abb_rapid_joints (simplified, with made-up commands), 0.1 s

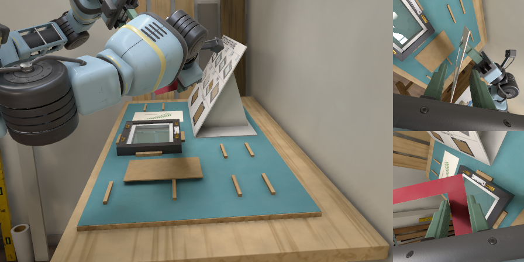R joints 114 4 -72 57 -65 66 15, 593 131 206, -7 79 -61, 51 -50 -70, 28. L joints 125 62 -64 116 -81 76 104, 496 212 314, 49 -49 -72, 51 -51 69, 36. Torso joints 416. Base. Camera 582 -718 384, 6 94 -34, 100 -7 -2
T_ROB_R: MoveAbsJ [113.6,4.0,-71.6,56.6,-64.8,66.3,14.8], v10, fine, tool0;
T_ROB_R: g_MoveTo 28.1;
T_ROB_L: MoveAbsJ [124.7,61.6,-63.8,116.1,-80.7,75.6,104.3], v10, fine, tool0;
T_ROB_L: g_MoveTo 36.0;
Set_torso [415.6];
Set_base [0.0,0.0,0.0];

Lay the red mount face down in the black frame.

T_ROB_R: g_MoveTo 24.3;
T_ROB_L: MoveAbsJ [123.2,62.1,-63.8,117.2,-82.0,72.8,104.6], v80, fine, tool0;
